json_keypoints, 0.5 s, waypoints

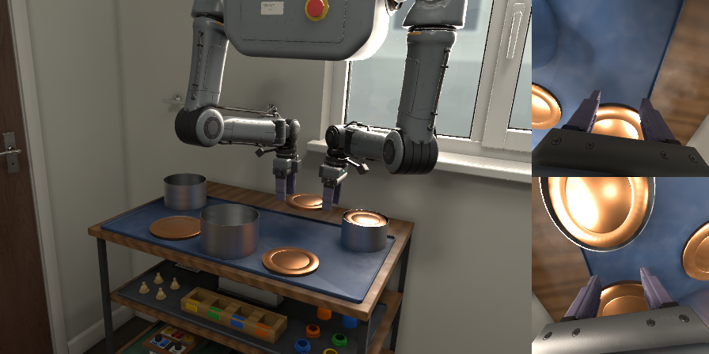R 300 18 114, 0 5 -100, -100 -2 0, 62. L 297 172 115, 0 -4 -100, 100 2 0, 62. Base. Camera -905 -394 576, 84 45 -29, 48 -88 3
{"right": {"points": [300.4, 12.1, 233.8, 340.8, 19.1, 113.8, 258.7, 17.5, 114.1]}, "left": {"points": [297.3, 176.9, 234.7, 338.2, 172.4, 114.7, 255.9, 170.8, 114.9]}, "base": [0.0, 0.0, 0.000]}

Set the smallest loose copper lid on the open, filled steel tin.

{"right": {"points": [305.2, -105.9, 244.8, 345.2, -96.7, 124.8, 263.4, -98.5, 125.3]}, "left": {"points": [303.1, 51.2, 246.4, 344.0, 43.8, 126.6, 262.3, 42.3, 126.7]}}
